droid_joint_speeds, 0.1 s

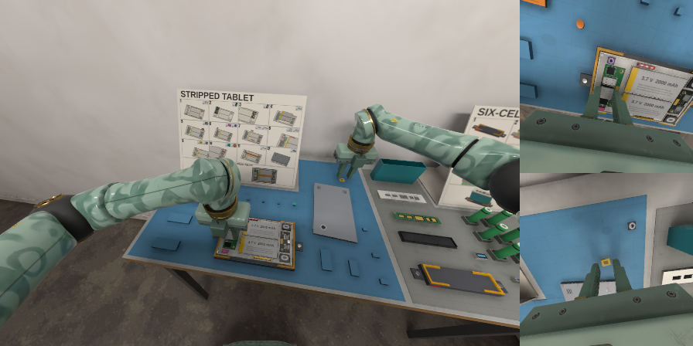R joints 93 39 -89 68 -126 100 2, 613 -302 851, 1 -1 -100, -7 -100 1, 24. L joints 73 27 -73 120 118 -132 -53, 393 79 856, 0 0 -100, -15 -99 0, 21. Torso joints 254. Base. Head 0 45. Camera 184 0 1291, 71 0 -71, 0 -100 0

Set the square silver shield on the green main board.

[0.00, 0.00, 0.00, 0.00, 0.00, 0.00, 0.00, 0.78, -0.06, 0.00, 0.01, -0.03, -0.07, 0.01, -0.05, 0.86, 0.000, 0.000, 0.000, 0.00, 0.00, 0.00]
